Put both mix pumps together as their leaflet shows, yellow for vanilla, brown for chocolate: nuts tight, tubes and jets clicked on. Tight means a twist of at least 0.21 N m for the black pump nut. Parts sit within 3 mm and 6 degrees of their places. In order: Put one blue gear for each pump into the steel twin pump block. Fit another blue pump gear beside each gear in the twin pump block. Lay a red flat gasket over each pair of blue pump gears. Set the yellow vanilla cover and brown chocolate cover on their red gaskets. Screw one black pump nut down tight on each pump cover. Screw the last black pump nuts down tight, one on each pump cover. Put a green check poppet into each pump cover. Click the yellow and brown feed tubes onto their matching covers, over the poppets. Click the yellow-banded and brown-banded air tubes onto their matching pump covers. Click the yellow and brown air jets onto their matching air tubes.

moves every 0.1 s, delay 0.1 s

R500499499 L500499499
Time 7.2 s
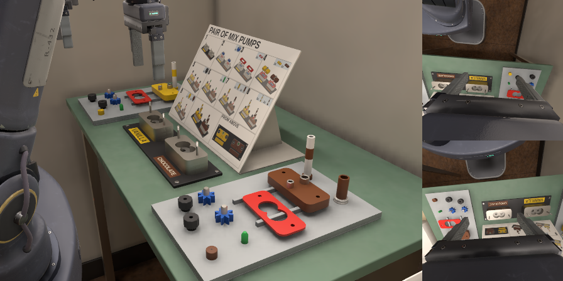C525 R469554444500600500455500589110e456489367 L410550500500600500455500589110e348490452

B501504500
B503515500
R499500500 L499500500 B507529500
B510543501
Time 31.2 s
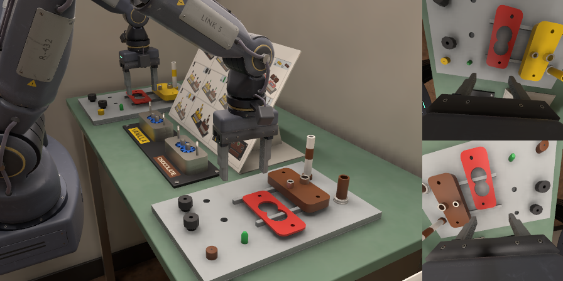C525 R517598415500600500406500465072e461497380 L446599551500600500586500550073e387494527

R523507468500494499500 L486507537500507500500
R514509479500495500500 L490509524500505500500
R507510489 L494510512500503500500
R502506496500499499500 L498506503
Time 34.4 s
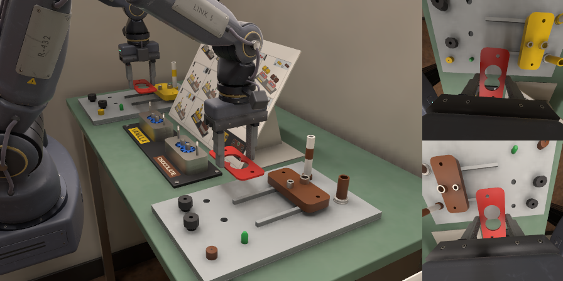C525 R510594425500600499410500456057e458495382 L449592542500600500590500543057e384493525

R465492545 L518494449500499500500
R466492545500499501500 L518494450
R466492545500499501500 L518494450500499500500
R468493544 L517495452
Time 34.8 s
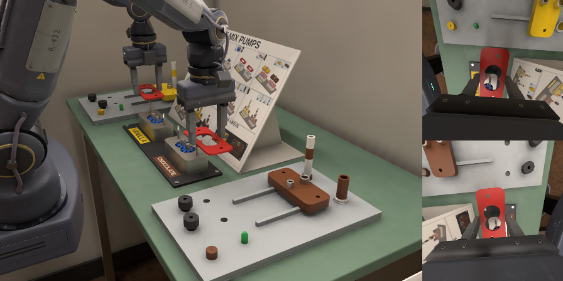C525 R496590445500600499411500455057e457493388 L456590521500600501590500544057e388491520

R472498536 L513500460499499500500
R478503529 L510506469e516501490
R486509517 L506510482
R494511506 L502510493
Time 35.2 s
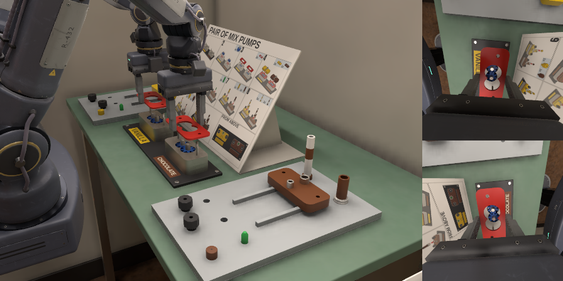C525 R485591459500600500411500454057e458494396 L462591505500600500589500545057e395491515

R498507501 L499506499
R499502500 L498502500
hold
hold
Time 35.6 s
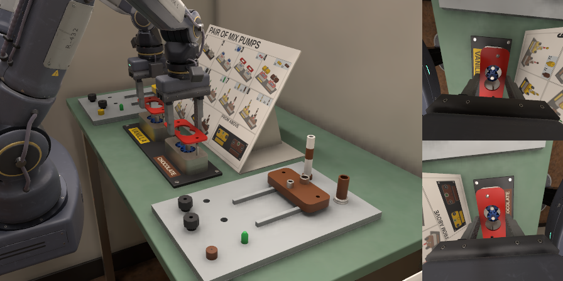C525 R484593460500600500411500454057e460494398 L462594504500600500589500545057e397492515

hold
R499500500 L500500499500499500500
R498502500 L499502499
R498503500 L499503500
R499504499 L499504500
R499505499 L499505500
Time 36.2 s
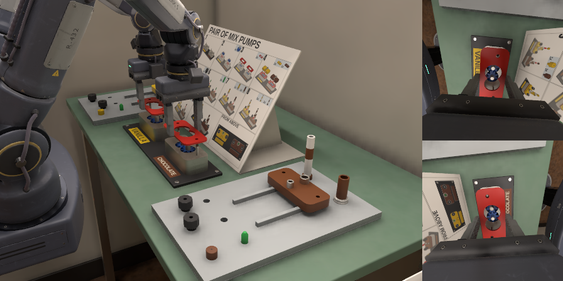C525 R484594460500600500411500455057e460495398 L462595504500600500589500546057e398492515

R499505500 L499505499
R499505500 L499505499
R499505499 L499504499
R499503499 L499503500
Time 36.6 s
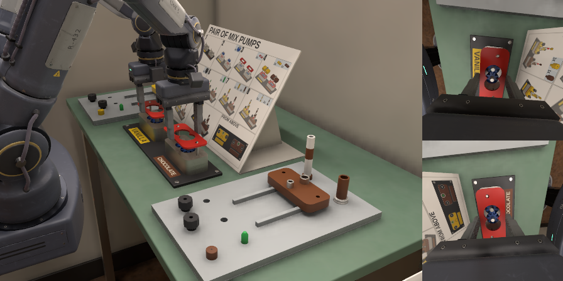C525 R484597460500600500411500454057e461495399 L462597504500600500589500546057e399493515

R499502500 L499502500
R500502500 L499502500
R500503500 L499502500
R499499500 L499498500
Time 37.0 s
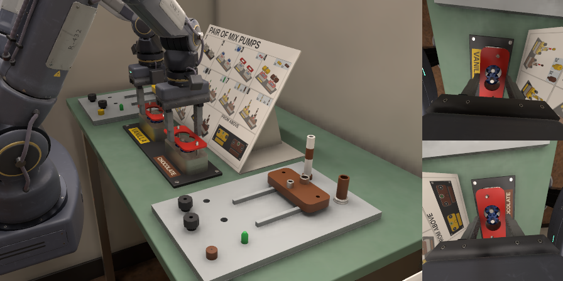C525 R484598460500600500411500455057e461495399 L462598504500600500589500546057e400493515

L500497499
hold
hold
hold
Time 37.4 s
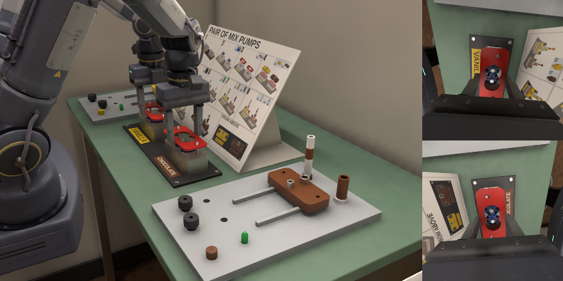C525 R484598460500600500411500454057e461495399 L462598504500600500589500546057e400493515

hold
R500499500 L499500500501499499500
L498501500
L498501500
hold
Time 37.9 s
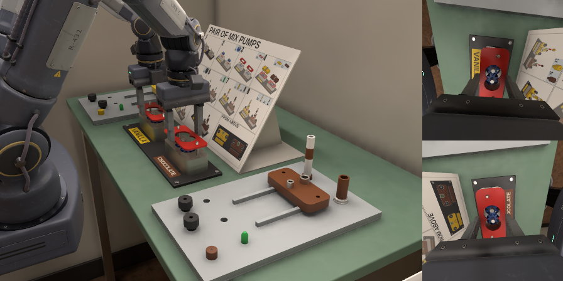C525 R484597460500600500411500454057e461495399 L462598504500600501589499546057e399493515

R499500500
R499501500
R499502499
hold
R499502500 L499501500
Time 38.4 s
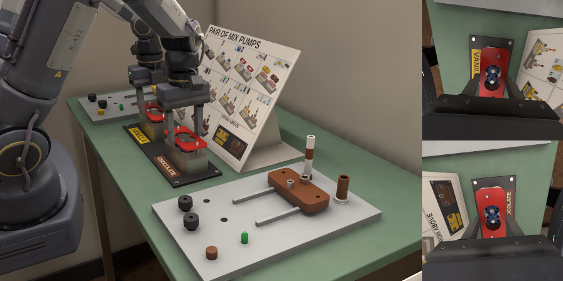C525 R484598460500600500411500454057e461496400 L462599505501600501589499546057e399493515

R499503500 L499503500
R499504500 L499505500
R499505499 L499506499
R500505499 L499506499
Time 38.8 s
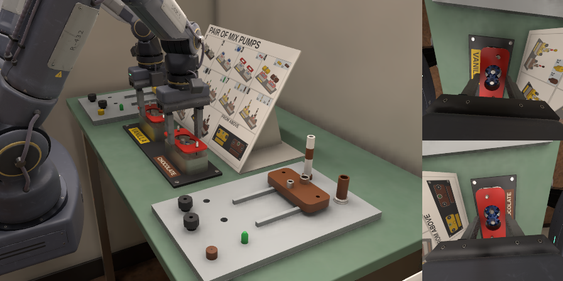C525 R484600460500600500411500454057e462496400 L462600505501600501589499546057e400493515

R500505499 L499505499
R499505500 L499504500
R499504500 L499504500
R499503500 L499503500
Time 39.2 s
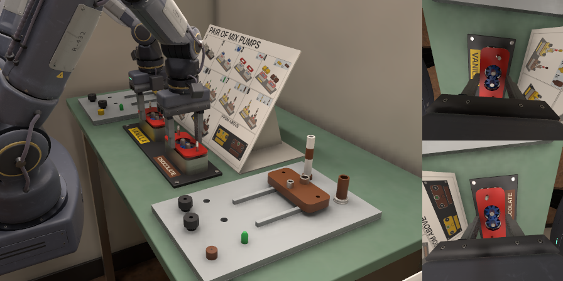C525 R484602460500600500411500454057e463497401 L462602504501600501589499546057e402494515

hold
hold
R499499499500500499515 L499500499500500500515
hold
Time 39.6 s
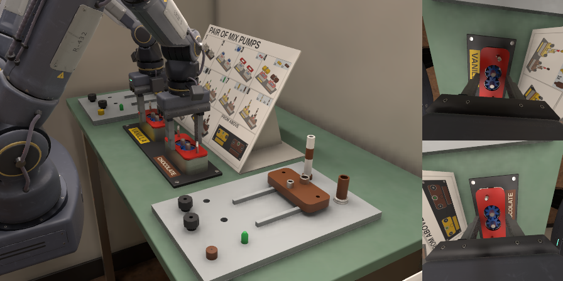C525 R484603460500600500411500454057e463497402 L462603505501600501589499546057e402494515

hold
R499500500
hold
hold
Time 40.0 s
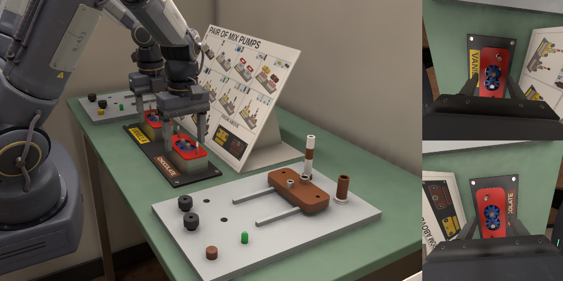C525 R484603460500600500411500454072e463497401 L462603504500600501589499546071e402494515

hold
R499496499 L500496500
R499490499 L499490500
R504483496 L499482505
R511478491 L499474512
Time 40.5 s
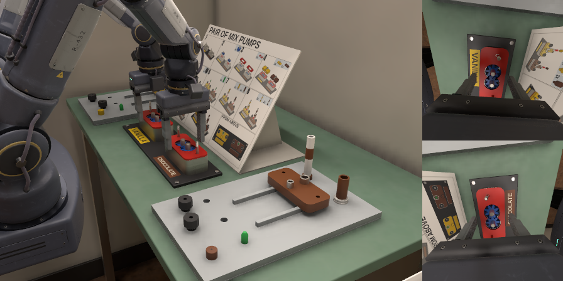C525 R484601460500600500411500454072e462496401 L462602505500600500589499546072e401494515

R522480483 L499475525
R533486476 L499480539
R540492471 L499487549
R542497469 L499494551
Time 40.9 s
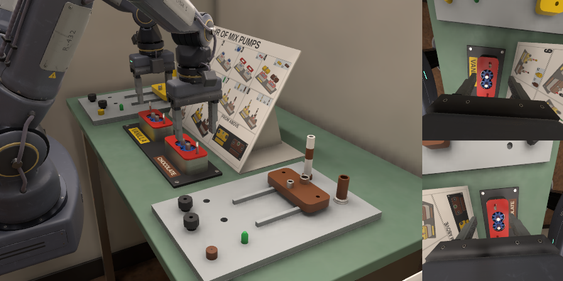C525 R493594453500600500411500454072e461495394 L462592515501600500589499546072e395492518

R543500467 L498498554
R542501467 L498500554
R543501467 L498501554
R542501468 L499501552
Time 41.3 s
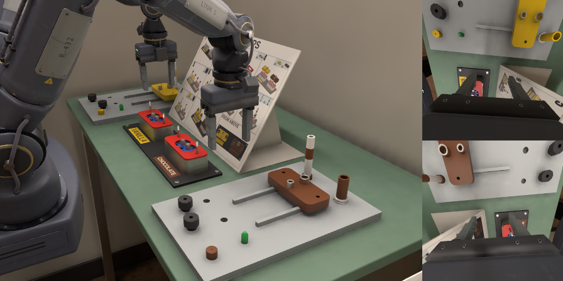C525 R512593440500600500411500454072e464498389 L462591538500600500589500546072e394495524

R543501467 L499501554
R542500469 L498502552
R539502471 L498505548
R535504473 L498510542
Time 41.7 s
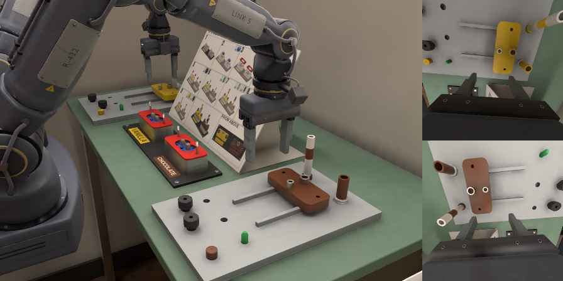C525 R530594426500600500411500454072e470503386 L462591560500600500589500546072e397500531

R525507480 L499513529
R514509488 L499513515
R504507495 L499509505
hold
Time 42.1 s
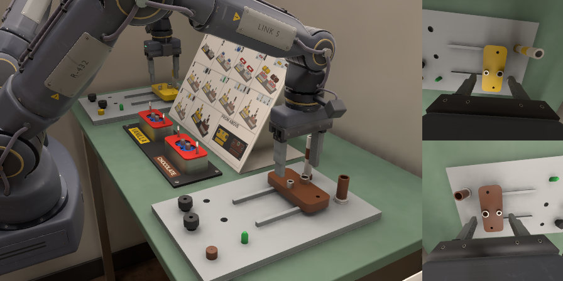C525 R541597417500600500411500454072e476508385 L462597573500600500589500546072e400506537

hold
L500499499500501500500
hold
hold
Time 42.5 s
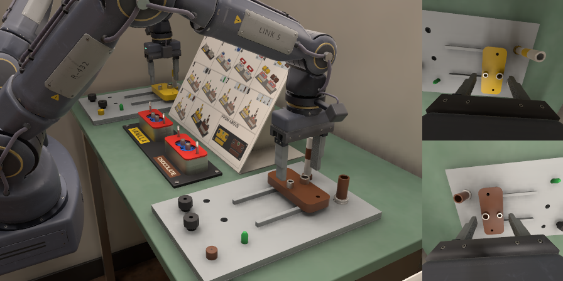C525 R541598417500600500411500454072e476508385 L462598574500600500589500546072e400506537

R499502500 L499502499
R499505500 L499506499
R499512500 L499514500
R499517500 L499520500
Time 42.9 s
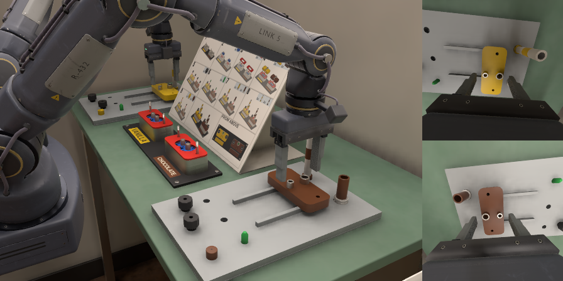C525 R541599417501600500411500454072e476509385 L462599574500600500589500546072e401507537

R499518500 L499520500
R499513500 L499515500
R499507500500500500500 L499509499
hold
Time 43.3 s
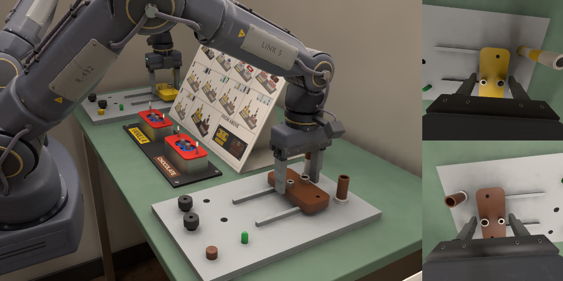C525 R541606417500600500411500454072e478511386 L462607574500600500589500546072e403509539

hold
R500499499500500500460 L499498500500500500460
R500499499500500500460 L499499500500500500460
R499499500500500500460 L500499500500500500460
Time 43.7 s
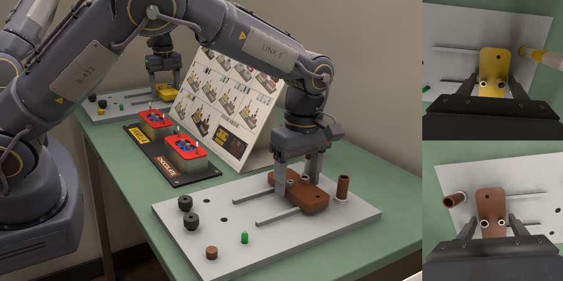C525 R541606417500600500411500454072e479511386 L462608574500600500589500546072e403510539

hold
R499499500500500500460 L499499499500500499460
R499499499500500500490 L499499499500500499490
R499499499500500500490 L499499499500500500490
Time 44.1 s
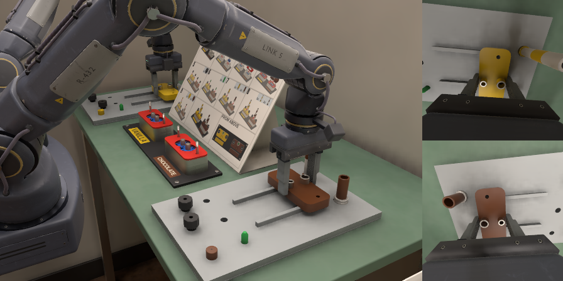C525 R541606417500600500411500454058e479511386 L462608574500600500589499546058e403510539

R499495500500500500490 L499496500500500500490
R499489500 L499490499
R494479504 L497481493
R486470509 L493474483
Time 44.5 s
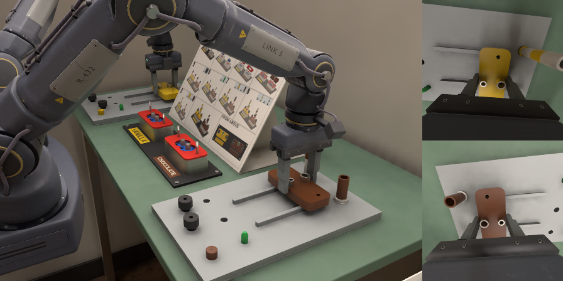C525 R541605417500600500411500454058e478511386 L462606574500600500589500546058e402509539

R474468518 L489473470
R464472525 L488477457
R458480530 L491484450
R455486532 L496489446
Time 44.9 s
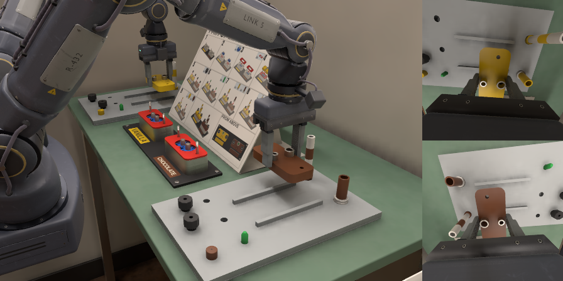C525 R532593424500600500411500454058e470503386 L459596562501600501589499546058e395500532

R454490533 L500491446
R455491532 L504491446
R454491533 L506491445
R455492532 L507491446
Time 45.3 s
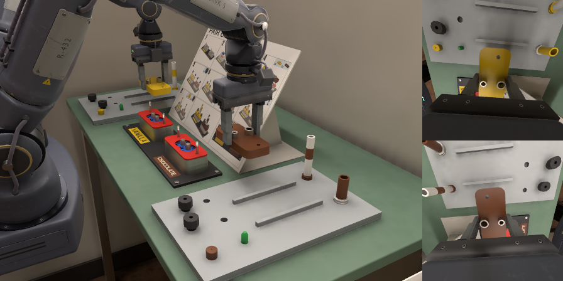C525 R513588439500600500411500454058e462497388 L458592539501600501589499546058e391494524

R454493533 L507492446
R454493533 L507492446
R459499528 L505496453
R466507524 L503501461
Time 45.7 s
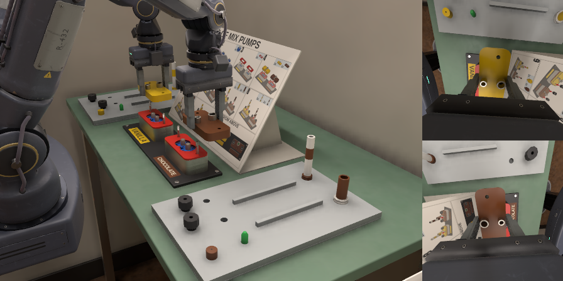C525 R494586453500600500411500455058e458493392 L461589516501600501589499546058e392492518

R479512515 L502506475
R490513507 L501510487
R496510501 L499509496
hold
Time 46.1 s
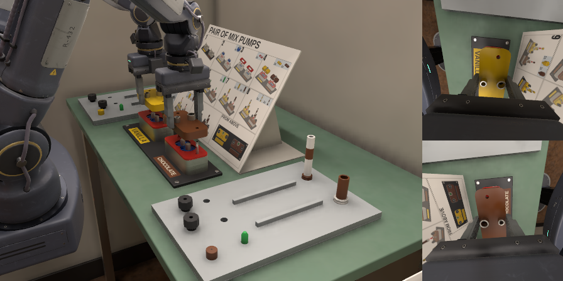C525 R484590460500600500411500454058e458494397 L462592505500600500589499546058e396492516

R499500499
hold
hold
L499499499
R500500500 L499501499
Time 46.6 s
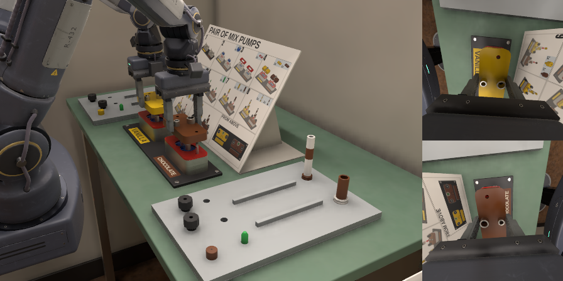C525 R484592460500600500411500454058e459494397 L462593505501600500589499546058e396492516

R500502499 L499502500
R499504499 L499503500
R499505499 L499504500
R499505500 L499505499
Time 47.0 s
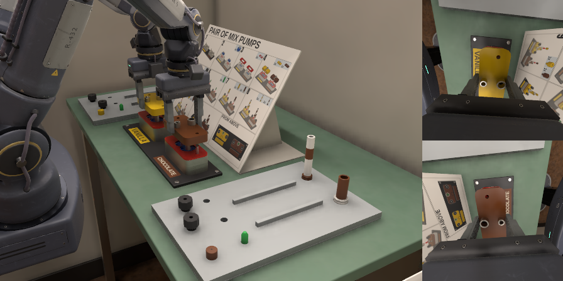C525 R484593460500600500411500454058e459494398 L462594504501600500589499546058e397492516

R499504500 L499505499
R499504500 L499504499
R499503499 L499503500
R499502499 L499502500
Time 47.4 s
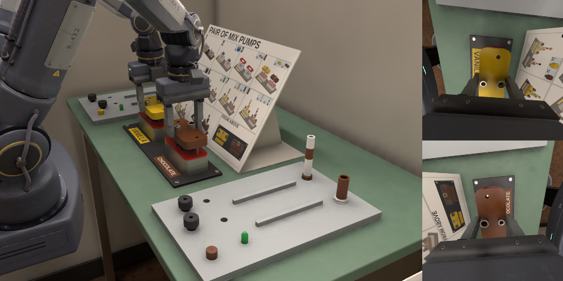C525 R484595460500600500411500455058e460495399 L462596504501600500589499546058e398493516

R499501500 L499501500
R499501500 L499501499
R499502500 L499503499
R499504499 L499504499e505500497
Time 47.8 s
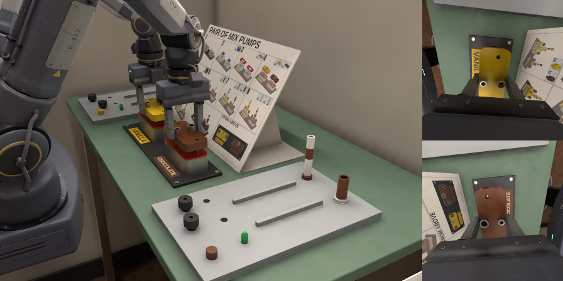C525 R484596460500600500411500454058e461495399 L462598504501600500589499546058e399493516

R499505499 L499504500e505501497
R499505499 L499504500
R499505500 L499505500
R499504500 L499504499
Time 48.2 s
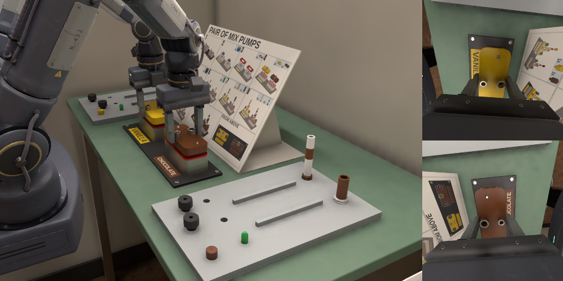C525 R484599460500600500411500454058e461496400 L462600504501600500589499546058e400493515

R499502500 L499503499
R499500500
hold
hold
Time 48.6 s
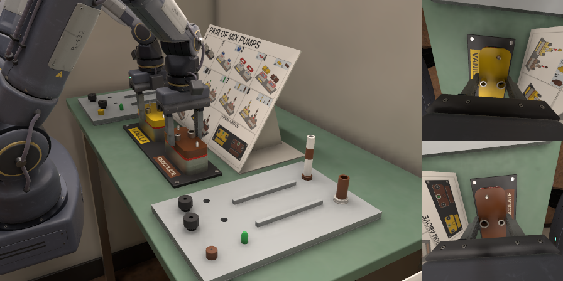C525 R484600460500600500411500454058e462496401 L462602504500600500589499546058e401494515

R500500499500499500515 L500500500500500500514
R500500499500499500511 L500500500500500500511
R500500499500500500500
hold
R499500500
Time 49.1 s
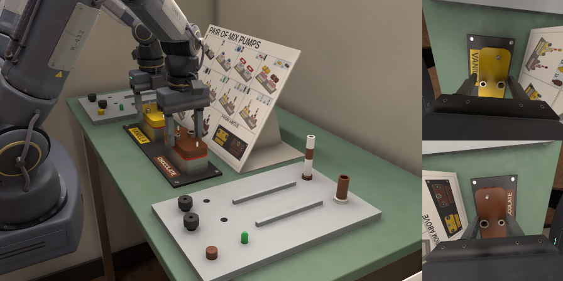C525 R484600460500600500411500454061e462496401 L462602505500600500589500546072e402494515

hold
R499498500 L499497499
R499494499 L499492499
R499488499 L498486500500498500500
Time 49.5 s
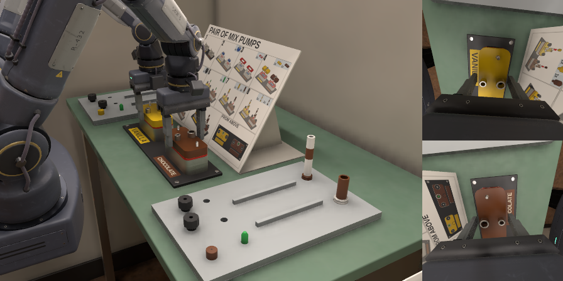C525 R484600460500600500411500454069e462496401 L462602505500600500589500546069e401494515

R499480498500497500500 L497478501500494500500
R499476494500494500500 L494475504500488500500
R500479485500492500500 L485480512500478500500
R501486475500489500500 L475489521500468500500
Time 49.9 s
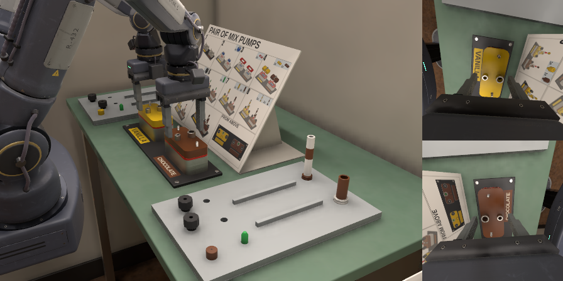C525 R484593459500600500413500450069e459494397 L461594505501600500584499554069e396491515

R501495465500486500500 L467499529500460500500
R502501457500483500500 L462504533500454500500
R503506454500482500500 L460506534500452501500
R503509453500482500500 L460507534500452501500
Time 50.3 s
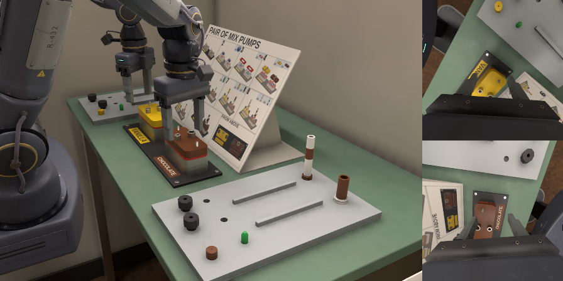C525 R485590445500600500425500434069e453491386 L448592517501600500542500591069e383488515

R502510453500482500500 L460508535500452500500
R502509453499482500500 L459508535500451500500
R502509454499482500500 L459507535500451501500
R503510455500482500500 L460508535501452501500
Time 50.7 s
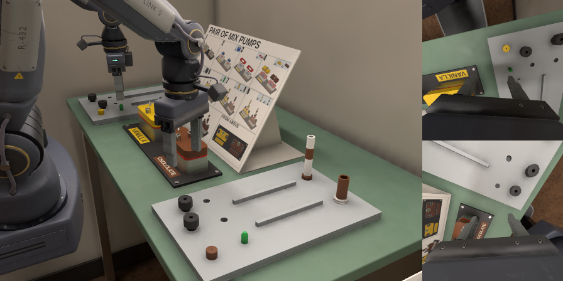C525 R486594426500600500445500417069e445490377 L432595532500600500473500596069e373488515

R502511462500485500500 L465509530501457500500
R501512471500488499500 L472510524500464500500
R500512482500491499500 L481511515500474501500
R500509492499495500500 L491510507501485501500
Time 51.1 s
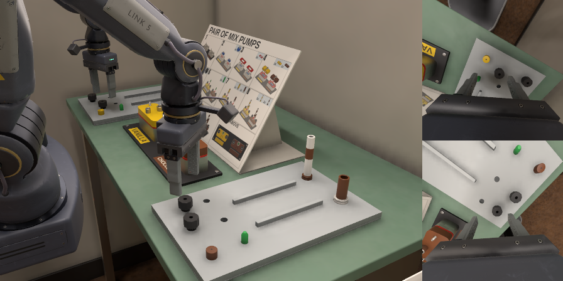C525 R487599409500600500465500406069e440489373 L417599546500600500420500560069e368488516

R500504498499498500500 L497506502501494500500
L499501500
hold
hold
